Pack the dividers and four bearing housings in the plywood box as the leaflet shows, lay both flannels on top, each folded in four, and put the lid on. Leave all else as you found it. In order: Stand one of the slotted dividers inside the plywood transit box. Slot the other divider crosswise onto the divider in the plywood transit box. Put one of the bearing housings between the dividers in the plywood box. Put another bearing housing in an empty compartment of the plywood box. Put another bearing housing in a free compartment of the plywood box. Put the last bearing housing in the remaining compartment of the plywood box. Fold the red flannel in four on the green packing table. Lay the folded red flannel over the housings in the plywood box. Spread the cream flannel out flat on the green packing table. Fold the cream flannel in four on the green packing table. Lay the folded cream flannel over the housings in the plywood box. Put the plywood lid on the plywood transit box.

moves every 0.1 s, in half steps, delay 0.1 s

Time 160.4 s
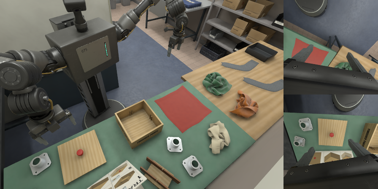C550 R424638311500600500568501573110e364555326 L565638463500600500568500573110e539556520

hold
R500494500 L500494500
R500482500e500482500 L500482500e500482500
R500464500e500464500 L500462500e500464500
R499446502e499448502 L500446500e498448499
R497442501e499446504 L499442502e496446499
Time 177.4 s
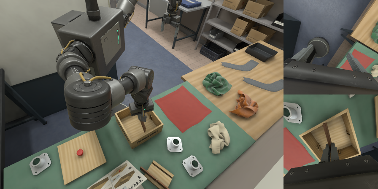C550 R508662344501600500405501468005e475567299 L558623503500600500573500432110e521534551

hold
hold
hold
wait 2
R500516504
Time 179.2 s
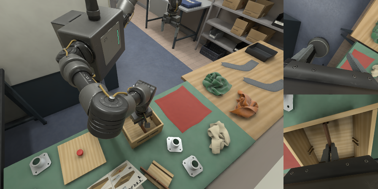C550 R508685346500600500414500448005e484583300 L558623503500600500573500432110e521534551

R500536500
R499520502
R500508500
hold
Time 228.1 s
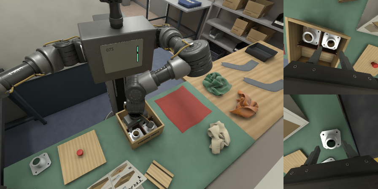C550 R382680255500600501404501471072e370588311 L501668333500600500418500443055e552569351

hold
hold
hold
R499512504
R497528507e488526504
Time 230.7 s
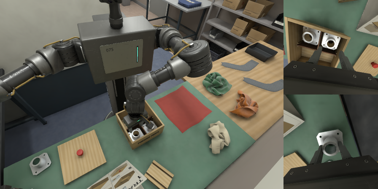C550 R381683256500600500404500471047e368590312 L501668333500600500418500443055e552569351

R502434501
R500454500
R500470500
hold
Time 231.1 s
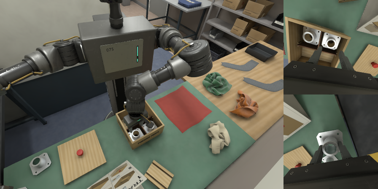C550 R381672256500600500404500471047e368585313 L501668333500600500418500443055e552569351

hold
hold
B499500500
B492500500
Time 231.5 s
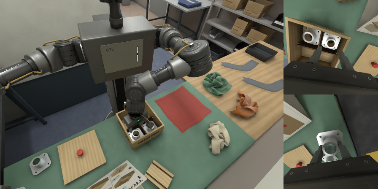C550 R381671256500600500404500471047e368585313 L501668333500600500418500443055e552569351

B480500500
B465500500
B452500500
B443500500
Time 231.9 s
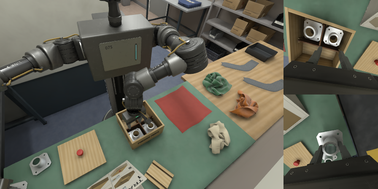C550 R378671264500600501404500470047e365585320 L498669341500600501418501443055e550569358

R499492508 B436500500
B436500500
B438500500
B446500501
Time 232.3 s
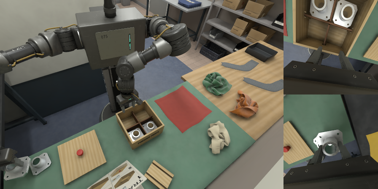C550 R367670292500600500404500470047e354585348 L488668369500600500418500443055e539569386

B456500501
B470500500
B484500500
hold
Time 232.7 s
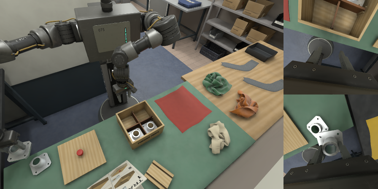C550 R362670305501600500404500470047e349585360 L482668382501600499418500443055e534569398

hold
hold
hold
hold
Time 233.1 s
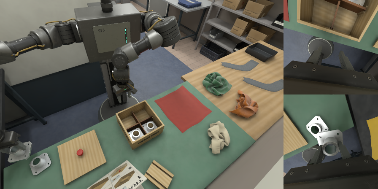C550 R363671304500600501405500470047e349585361 L483669381500600500418500443055e534569399

hold
hold
hold
R521496506 L517500507
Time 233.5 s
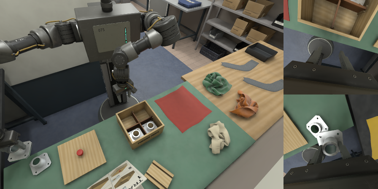C550 R362671304500600500404500470047e349585361 L483668381500600500418500443055e534569399

R543494517500498500500 L536498519
R576490531500494500500 L566498533
R599488538500492500500 L589498542
R617488541500492500500e524484488 L603500550
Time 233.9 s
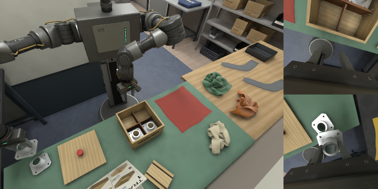C550 R374670308500600500405500468047e349584361 L492668386500600500418500443055e544569402

R623488543500492500500e537476483 L608500552
R622490545500492500500e545476479 L608500552
R620488544500492500500e548484478 L606498552
R618490545500492500500e555490475 L606498552
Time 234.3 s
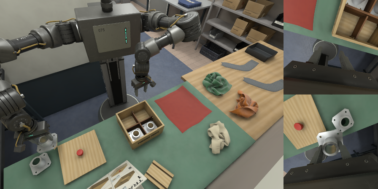C550 R397668316500600500407500463047e357580357 L513668396500600500418500443055e563567410

R620490544501492498500e566480475 L605500551
R620490544501492498500e576468477 L596500545
R622488545500492500500 L579500539
R619488546500492500500 L558498528
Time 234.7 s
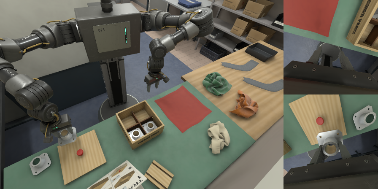C550 R416667323500600500409500459047e366577354 L529668403500600500418500443055e577567419

R619490548500492500500 L539500520
R614490548501494498500 L520500510
R616490549500494500500 L507500505
R617490552500492500500e603488492
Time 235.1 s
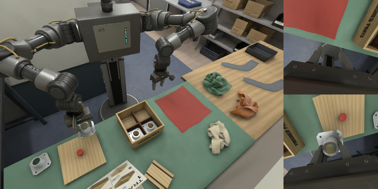C550 R438665332500600500411500455047e382575350 L536668407500600500418500443055e584568426

R617490552500492500500e605488497
R617490552501492498500e607492502
R618490554501492498500e609496507
R617492552500492500500e615496514
